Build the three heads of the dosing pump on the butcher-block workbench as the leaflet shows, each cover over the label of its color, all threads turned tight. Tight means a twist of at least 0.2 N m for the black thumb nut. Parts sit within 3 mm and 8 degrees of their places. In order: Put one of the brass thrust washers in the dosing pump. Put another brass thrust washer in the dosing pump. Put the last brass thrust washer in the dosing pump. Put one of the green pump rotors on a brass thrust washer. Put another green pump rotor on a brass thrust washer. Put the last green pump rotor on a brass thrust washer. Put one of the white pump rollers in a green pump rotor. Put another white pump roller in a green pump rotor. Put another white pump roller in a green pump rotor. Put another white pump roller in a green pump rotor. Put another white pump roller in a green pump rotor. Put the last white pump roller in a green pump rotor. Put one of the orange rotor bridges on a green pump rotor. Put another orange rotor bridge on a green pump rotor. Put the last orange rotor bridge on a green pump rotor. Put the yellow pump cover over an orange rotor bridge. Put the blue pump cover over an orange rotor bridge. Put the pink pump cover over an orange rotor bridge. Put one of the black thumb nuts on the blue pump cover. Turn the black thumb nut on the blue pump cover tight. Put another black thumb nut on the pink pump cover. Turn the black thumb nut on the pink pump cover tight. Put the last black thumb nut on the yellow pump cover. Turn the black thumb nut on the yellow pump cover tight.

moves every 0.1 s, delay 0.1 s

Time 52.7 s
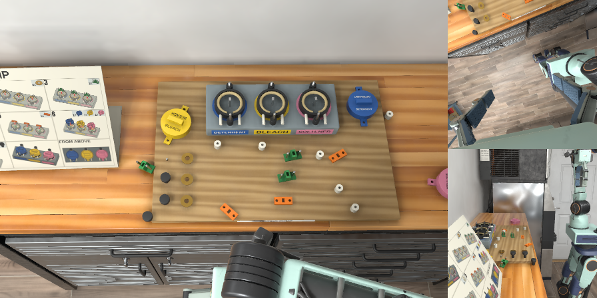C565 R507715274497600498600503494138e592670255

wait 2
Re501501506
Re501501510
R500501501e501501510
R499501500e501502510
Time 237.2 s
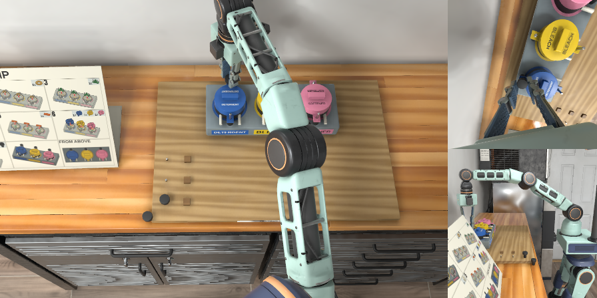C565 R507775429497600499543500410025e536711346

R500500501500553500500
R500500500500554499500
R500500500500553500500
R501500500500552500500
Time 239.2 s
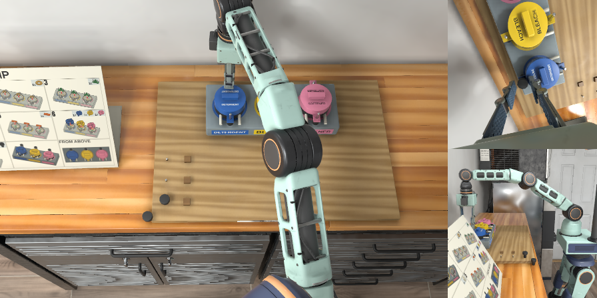C565 R507775429498600499502499400035e534711345

R499499500500451500500
R499500500500451500500e507504503
R500500500500451500500
R501500500500451500500
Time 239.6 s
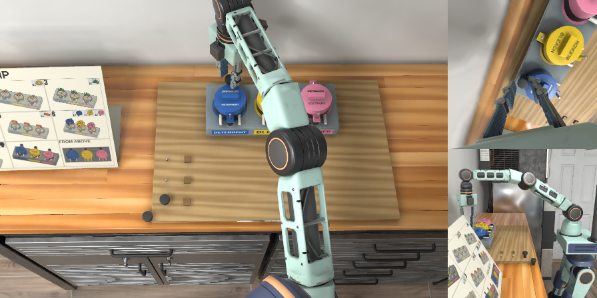C565 R507775429498600499570501429035e536712346

R499500500500451500500
R499501500500451500500
R500500500500451500500
R500500500500451499500
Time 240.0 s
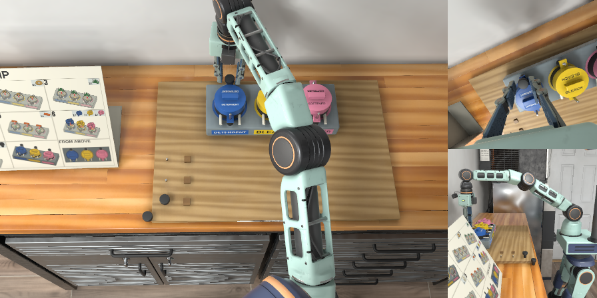C565 R507775429497600499600503496035e538713347

R499500500500451499500
R499500500499451500500
R500500501500451500500
R500500500500454500500
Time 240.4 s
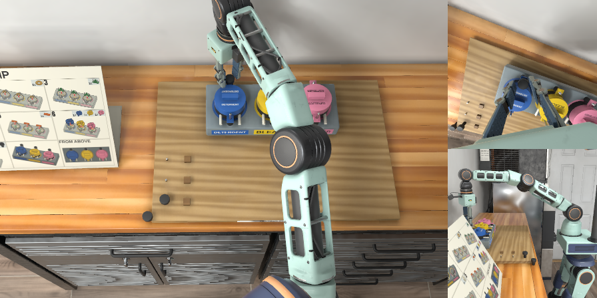C565 R507775429498600498576503565035e539714348

R500500500500471500500
R500500500500490500500
hold
hold
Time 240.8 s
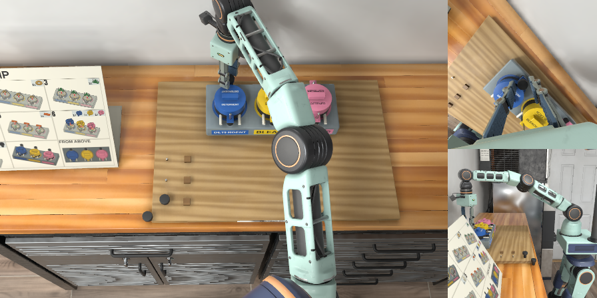C565 R507775429497600499548502588035e540715348

R500500500500501500481
hold
hold
R500500500500503500500
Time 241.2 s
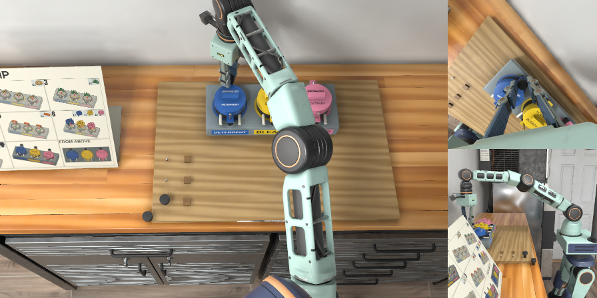C565 R507775429497600499549502587026e540715348

R500500500500522500500e501501501
R500500500500541500500
R500500499500550500500
R500500499500551500500
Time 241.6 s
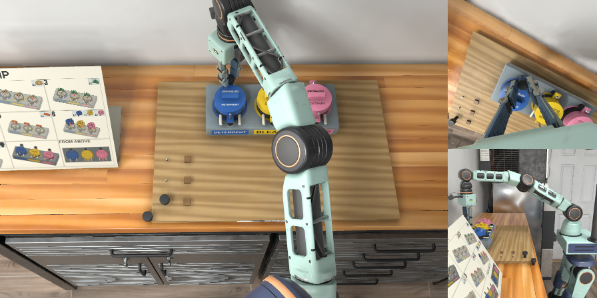C565 R507775429498600499580503560025e540715348

R500500499500552500500
R499500499500552500500
R499500499500552500500
R499500499500551500500
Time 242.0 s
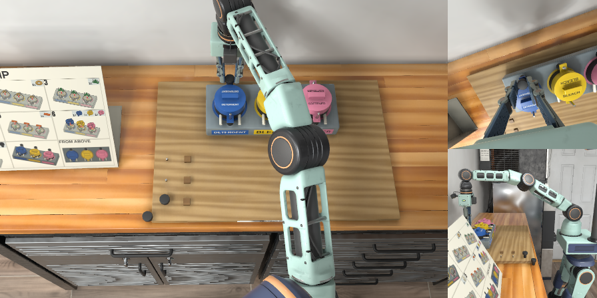C565 R508775430498600499599502485025e538713347

R499500499500551501500
R499500499500552501500e500497498
R498500499500552500500
R498500499500552500500
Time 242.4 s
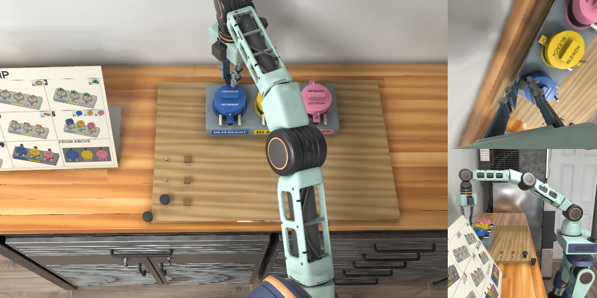C565 R508775429498600499559500419025e536712346

R498500499501551500500
R498500500501552500500
R498500500501553501500
R499500500501549501500
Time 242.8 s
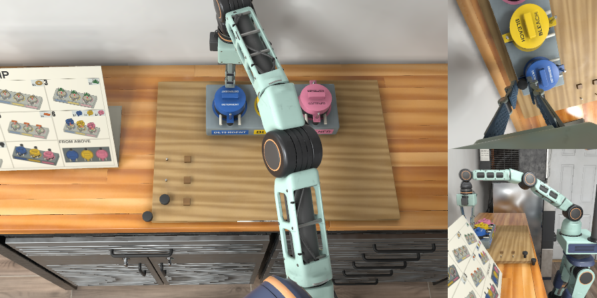C565 R507775429498600499486499401026e534711346

R500500500500531500500
hold
hold
hold
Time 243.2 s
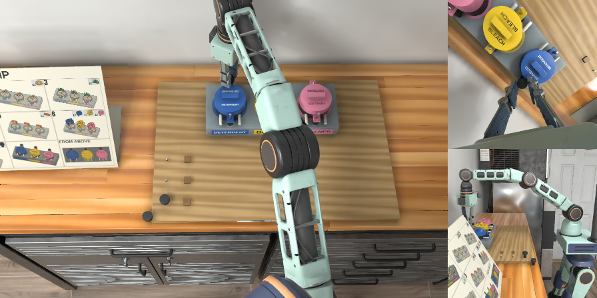C565 R507775429498600499453498412025e533711345

R500500500500503500511
hold
hold
R500498500500500500500
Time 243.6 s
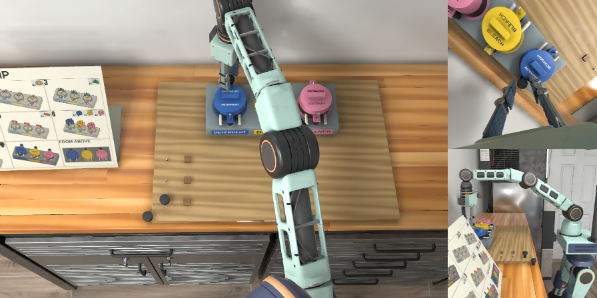C565 R507775429498600499451498413036e533711345

R500491500
R499484498500498500500
R496486492500493500500
R492491484500487500500e506482488
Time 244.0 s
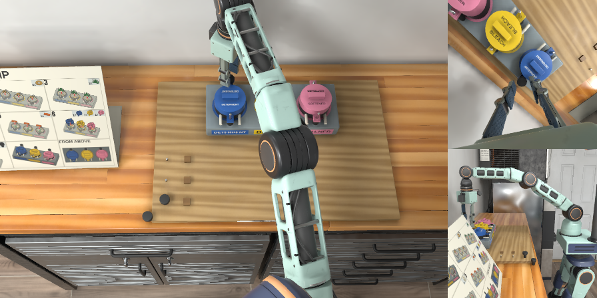C565 R507771429498600499453498412036e532711345

R486498474500479500500e509472480
R482503466500472500500e509468475
R478506458500466500500
R476509454500463500500
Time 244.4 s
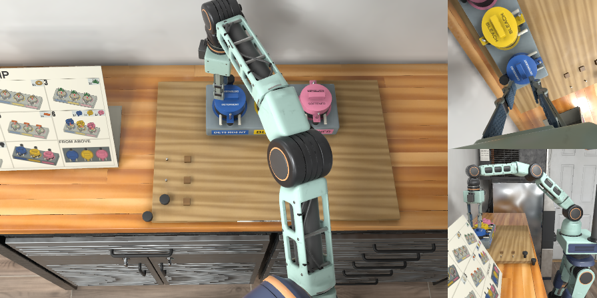C565 R500770416498600499487499401036e535699337

R475511453499462500500
R475513454499462500500
R475514453499462500500
R475513453499462500500
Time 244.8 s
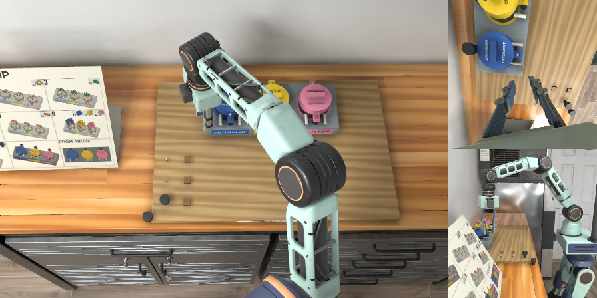C565 R489775395498600500544500410036e538688324

R475512454499462500500e503490486
R475513453499462500500e503492488
R475513454499462500500
R475512455499462500500
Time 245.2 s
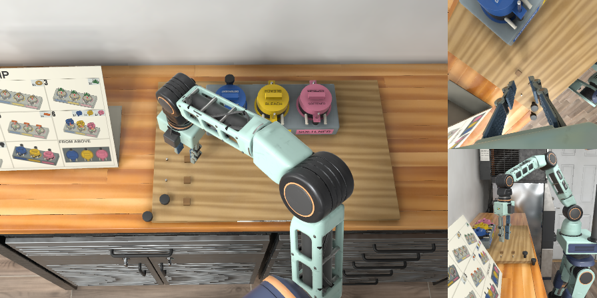C565 R478781374498600499587501450036e539683317

R475512455499463500500
R477512457499465500500
R481509466499472500500
R486506477499481501500
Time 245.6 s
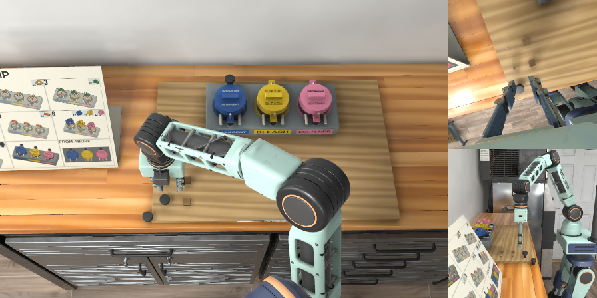C565 R467786355499600499600501503036e537681313

R493503488499490501500
hold
R500500500
hold
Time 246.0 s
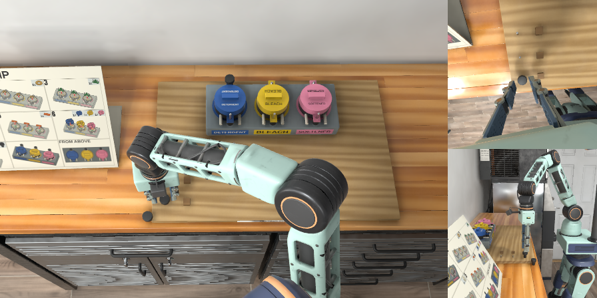C565 R464787350498600498599502516036e536681312

R500501501500502500500
R500504500500507500500
R500508500500513500500
R500511500500511500500
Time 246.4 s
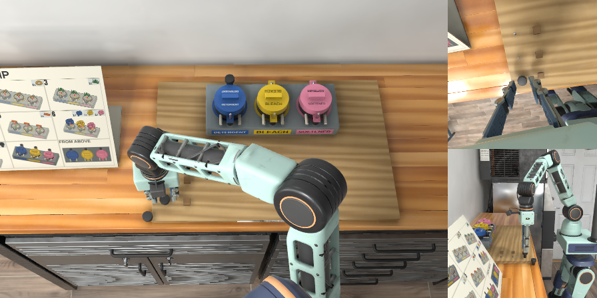C565 R464788350498600498600502509036e536681312

R500512500500506500500e499504507
R500509500500503500500
R500506500
hold
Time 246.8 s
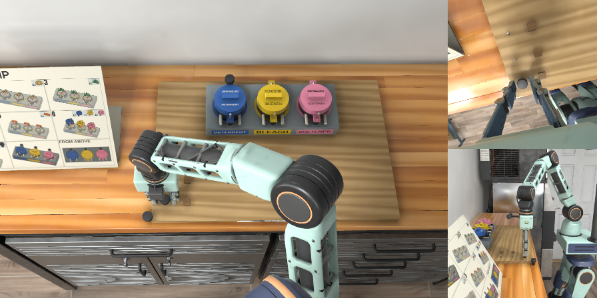C565 R464792350498600498600502499036e535682314

R500501500
hold
hold
R500500500500500500480
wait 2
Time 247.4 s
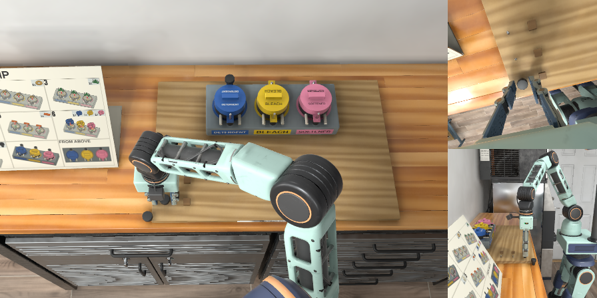C565 R464793350498600498600502499036e534682315

R500498500
R501491500
R502484501500499500500
R506483505500495500500
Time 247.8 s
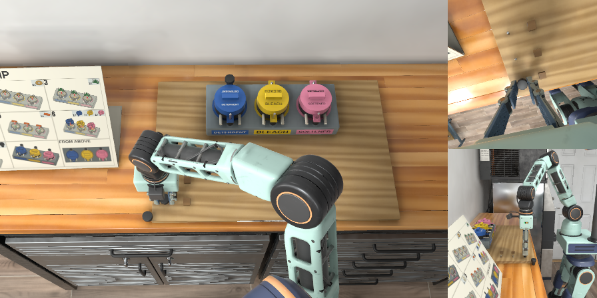C565 R464791350498600498600502499025e535682314

R512486509500491500500
R519489514500486500500
R525490519500480500500
R533490525500474500500
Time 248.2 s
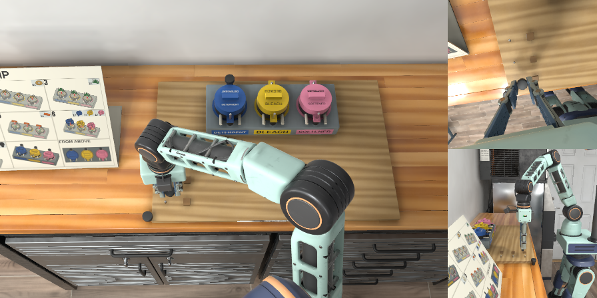C565 R470785354498600498599502513025e539680311

R539490530500470499500e525502506
R541490531500468499500
R541490531499467499500
R540490531499467499500
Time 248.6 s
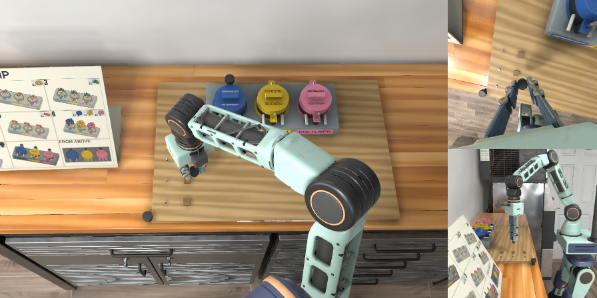C565 R486780367498600498584503554025e550680313

R540490532500467500500
R540490531500467500500e527511510
R541490531500467500500e527513512
R540490532500468499500e524514512
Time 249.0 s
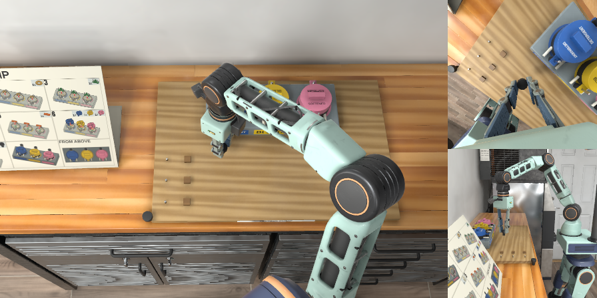C565 R504775381497600498547503588025e561684318

R540490532501467499500e523515513
R540490532501467500500
R541489532500467500500
R540490532500467499500
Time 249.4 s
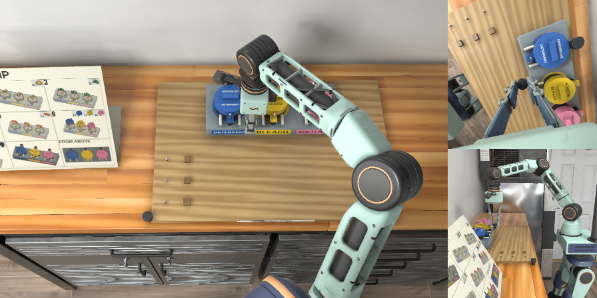C565 R522771395497600498500502600025e572691323

R539491532501467499500
R540493532501467500500
R541495532500467500500
R541496533500466500500e506527521
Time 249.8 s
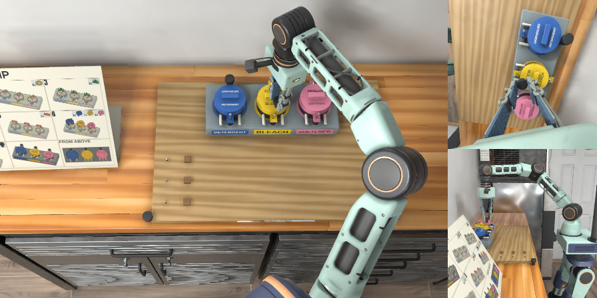C565 R541767409497600498451500587025e578700331

R538497533501467499500e502527521
R535499530501470499500
R530501525501474499500
R523504519501480499500
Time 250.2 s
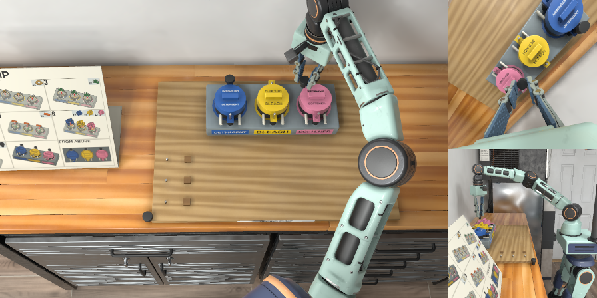C565 R558766423497600498416498555025e578712340

R515508513501487499500
R507513507501493500500
R501516503501497500500
R500511500
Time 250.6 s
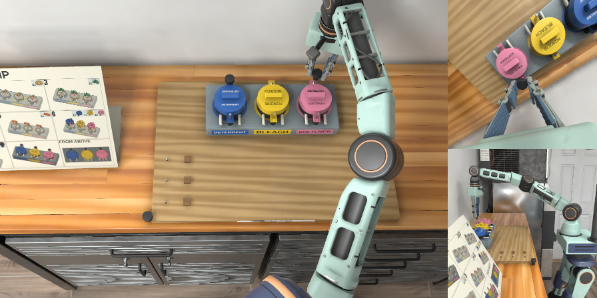C565 R566770429497600499406498535025e577718345

R499504500
hold
hold
hold
R500501500
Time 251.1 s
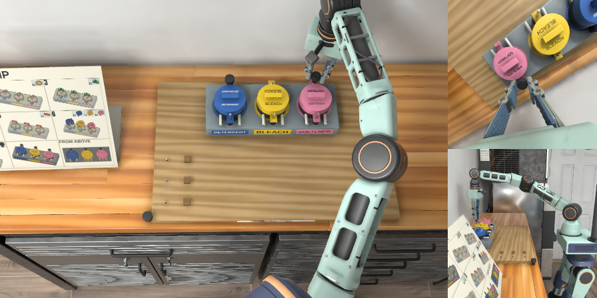C565 R566773429497600499406498534025e578718344

R499503500
R499505500
R500504500
R500504500500504500500
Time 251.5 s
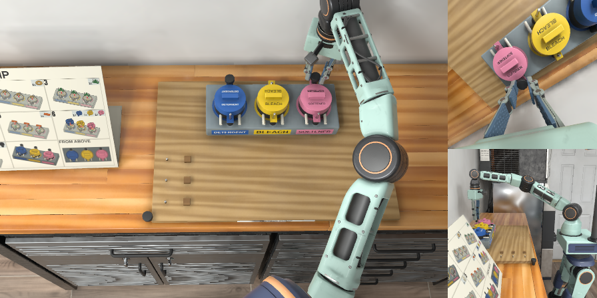C565 R566774429497600499406498534025e579718344

R500502500500523500500
R500501500500543500500
R500501500500552500500e498499501
R500501500500554500500
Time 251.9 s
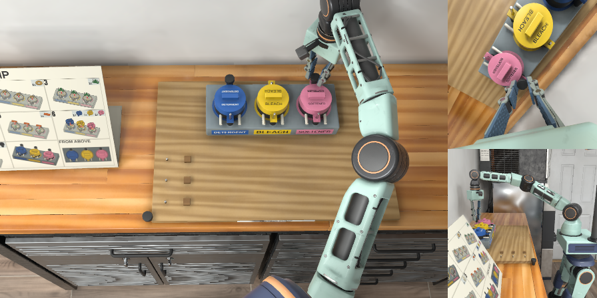C565 R566775429497600499430499571025e578717344

R500501500500555500500
R500501500500555500500
R500501500500555500500
R500501500499555500500
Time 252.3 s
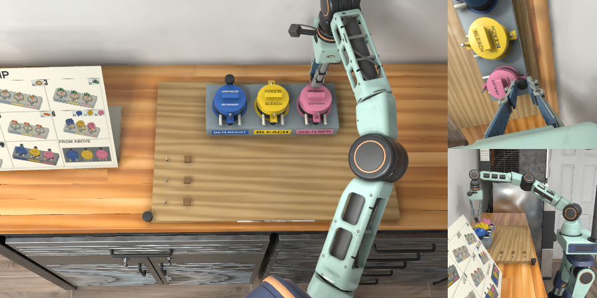C565 R566775429497600499505501600025e577716343

R500501500500556500500e497497500
R500501499500554500500
R500501499499554500500
R500501499499554500500
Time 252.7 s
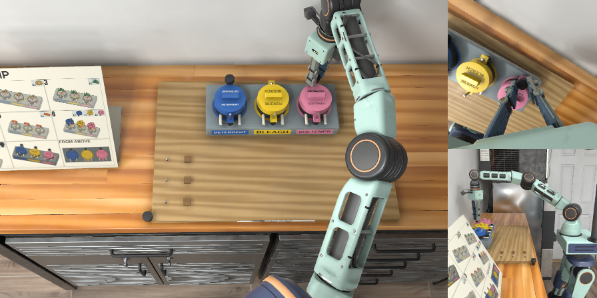C565 R565775429497600499578503562025e575714343

R501501499499554500500e497497499
R501501499499555500500
R501501499499555500500
R501501499500554500500
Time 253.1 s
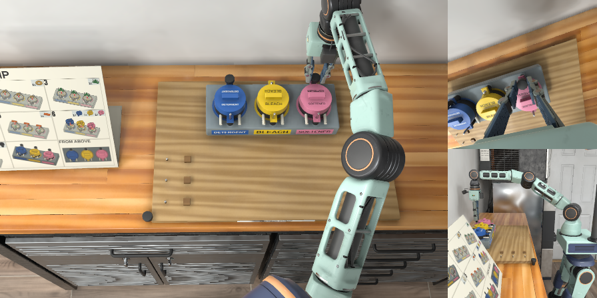C565 R565775429497600499599503484025e573712342

R501501499500555500500e496496500
R501501499499555500500
R501501499499555500500
R502501499499554499500
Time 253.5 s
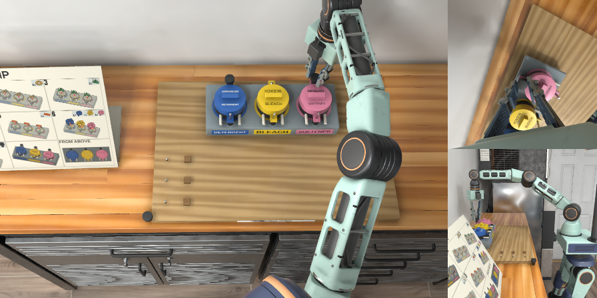C565 R565775429496600499555502416025e570710342

R502501498499555499500e496497499
R502501498499556499500
R502501498499555500500
R502501498499555499500
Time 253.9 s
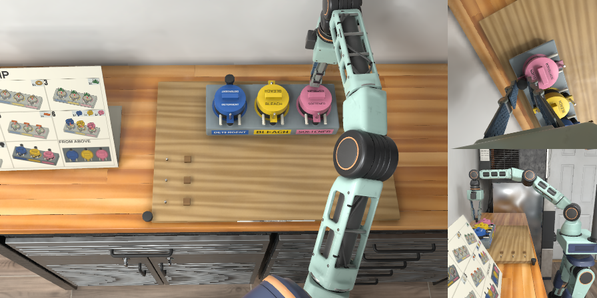C565 R565775429496600500474499403025e568708341

R502500498498554499500
R502500498498553499500e495501502
R502500498499545500500
R503500498499535500500
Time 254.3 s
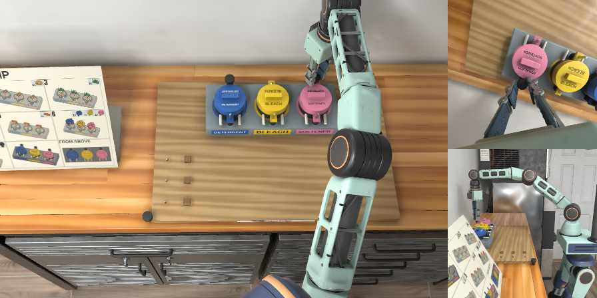C565 R565775430497600500413497450025e565707341

R503500498499531500500
R503500498499525500500e490500502
R503500498499513500500
hold
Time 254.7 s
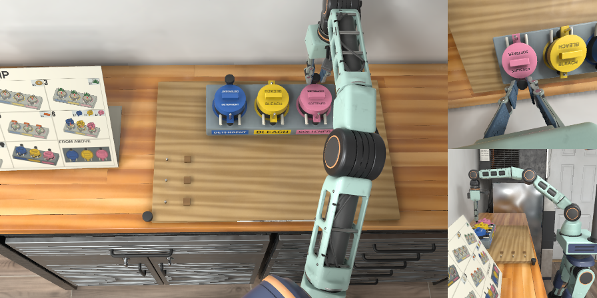C565 R565775430497600500401497489025e562706341

hold
R503500498499500500510
R503500498499497500500
R502500499499477500500
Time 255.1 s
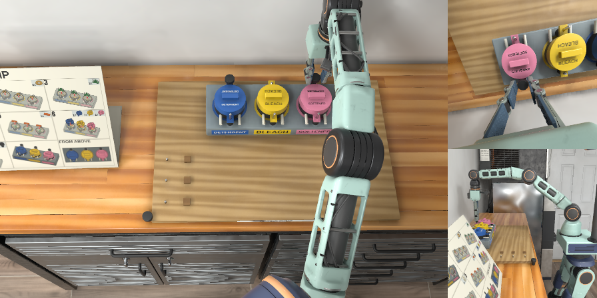C565 R566775429497600499400497491033e561706341

R499500500500456500500
R499500500500449500500
R500499500500447500500
R500500501501447501500
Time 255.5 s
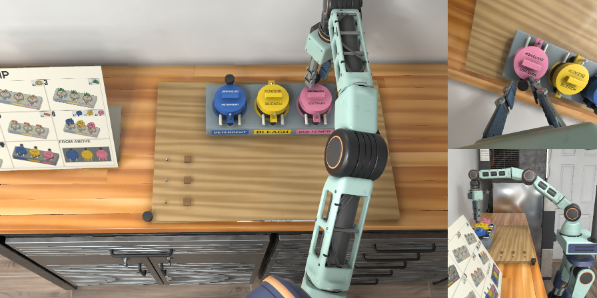C565 R566775429497600499426497433035e563707341

R500501501501448501500
R500500500500447500500
R499500500500446500500
R499500500500447500500e509503500
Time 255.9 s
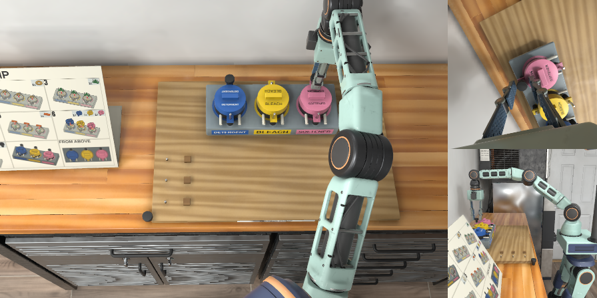C565 R566775429497600499497499400035e565707341

R500500500500447500500
R500500500500447501500
R500500500500447501500
R500500500500447500500
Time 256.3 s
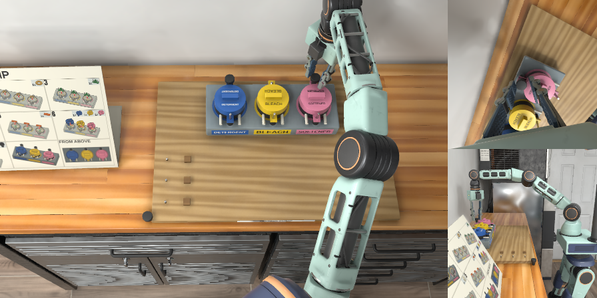C565 R566775429497600499570502429035e568709342

R500500500500447500500
R499500501500447500500
R499500501500447501500e507506501
R499500500500447501500
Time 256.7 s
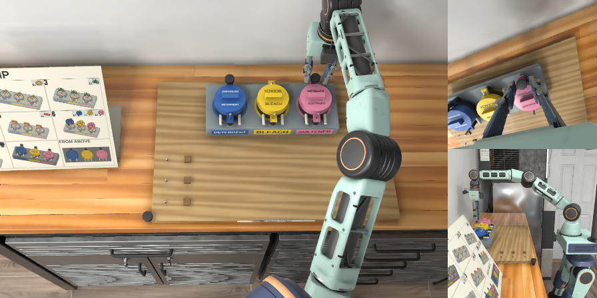C565 R565775429497600499600503502035e570710342

R501501500500447500500
R500500500501446500500
R499500500500448500500e506505500
R499500500500448500500
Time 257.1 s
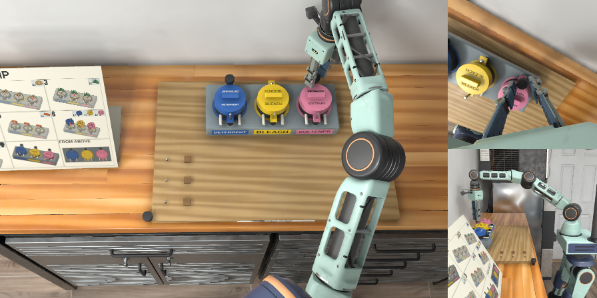C565 R566775429497600499568503574035e573712342

R500500501500447500500
R500500500500447500500
R500500500500446500500
R500500500500446500500e506506501
